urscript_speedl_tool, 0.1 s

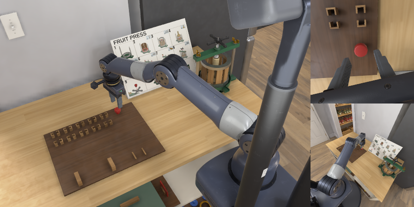R -221 968 1050, 0 100 1, -65 -1 76, 46. Base. Camera 1041, -3 68 73, 100 4 0

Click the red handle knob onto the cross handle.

speedl(in_tool([0.000, 0.000, 0.000, 0.00, 0.00, 0.00]), a=5)
rq_move(149)
set_base([0.000, 0.000, 0.00])
